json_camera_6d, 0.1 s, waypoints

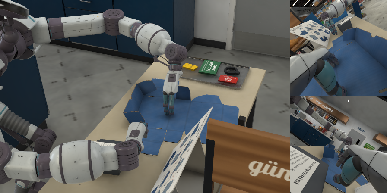R -21 181 1534, 19 38 90, 19 -92 35, 30, tips 22 33 154, 30 83 155, 6 83 155. L 117 41 1795, 5 82 56, 15 -56 81, 90, tips 21 -1 153, 30 -112 154, 5 -111 154. Base. Camera 1084, -4 -82 -57
{"right": {"position": [-0.021, 0.181, 1.534], "rotation": [-0.965, -0.102, 0.243, 0.186, -0.918, 0.351], "gripper": 0.030, "thumb": [0.022, 0.033, 0.154], "index": [0.030, 0.083, 0.155], "middle": [0.006, 0.083, 0.155]}, "left": {"position": [0.117, 0.041, 1.795], "rotation": [-0.988, -0.047, 0.148, 0.149, -0.564, 0.812], "gripper": 0.090, "thumb": [0.021, -0.001, 0.153], "index": [0.030, -0.112, 0.154], "middle": [0.005, -0.111, 0.154]}, "base": [0.000, 0.000, 0.000]}

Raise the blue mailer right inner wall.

{"right": {"position": [-0.020, 0.216, 1.548], "rotation": [-0.965, -0.109, 0.240, 0.148, -0.978, 0.149], "gripper": 0.031, "thumb": [0.022, 0.033, 0.153], "index": [0.030, 0.083, 0.155], "middle": [0.006, 0.083, 0.154]}, "left": {"position": [0.118, 0.057, 1.808], "rotation": [-0.988, -0.055, 0.143, 0.149, -0.572, 0.806], "gripper": 0.088, "thumb": [0.021, -0.003, 0.153], "index": [0.030, -0.112, 0.155], "middle": [0.006, -0.113, 0.155]}, "base": [0.000, 0.000, -0.001]}
